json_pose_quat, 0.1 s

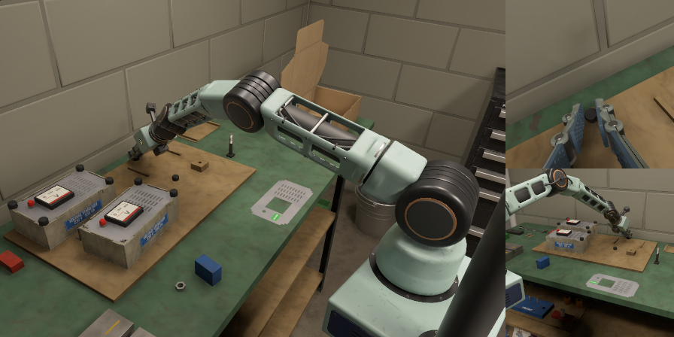R 896 -1 37, 73 0 -68, -1 -100 -1, 19. Base. Camera -85 584 691, 55 -64 -53, -74 -67 5
{"arm": {"position": [0.896, -0.001, 0.037], "rotation": [0.001, -0.917, 0.006, -0.399], "gripper": 0.019}, "base": [0.000, 0.000, 0.000]}

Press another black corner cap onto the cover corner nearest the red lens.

{"arm": {"gripper": 0.000}}
